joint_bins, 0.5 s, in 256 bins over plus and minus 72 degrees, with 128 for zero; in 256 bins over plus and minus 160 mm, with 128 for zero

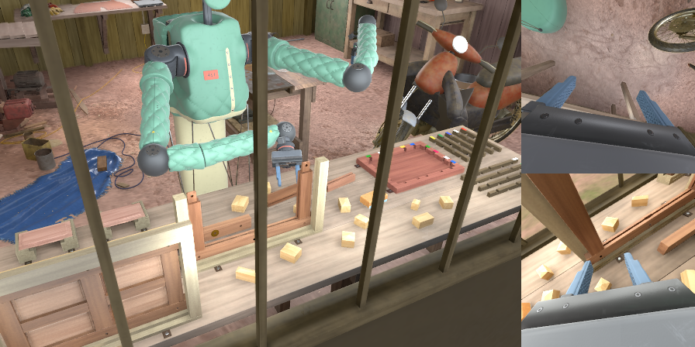R joints 69 27 -84 113 15 -109 -78, 788 -37 140, 75 -38 -55, -47 -88 -4, 57. L joints 87 15 80 124 86 101 41, 247 768 282, 0 0 -100, 0 100 0, 110. Torso joints 669. Base. Camera 1906 -811 1038, -73 43 -54, 51 86 0

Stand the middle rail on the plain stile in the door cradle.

139 124 115 126 146 118 153 133 128 128 128 128 128 128 128 255 128 128 128 128
